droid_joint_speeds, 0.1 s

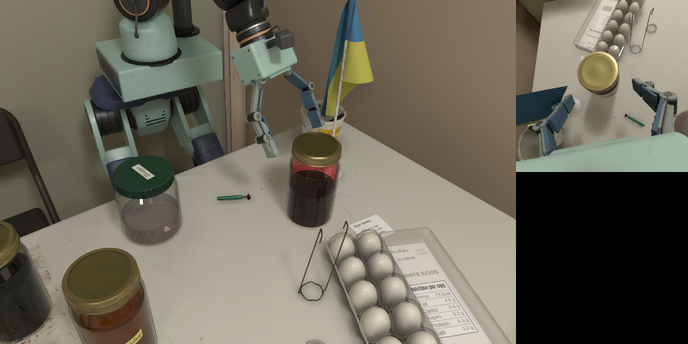R joints -49 17 -45 130 -103 -18 -80, 521 97 161, 51 17 -84, 30 -95 -1, 123. Torso joints 278. Camera 1023 -301 569, -67 42 -61, 52 85 2

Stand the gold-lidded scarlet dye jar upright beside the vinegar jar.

[0.37, 0.61, 0.38, -0.25, 1.20, -0.14, -1.01, 0.10, 0.000]
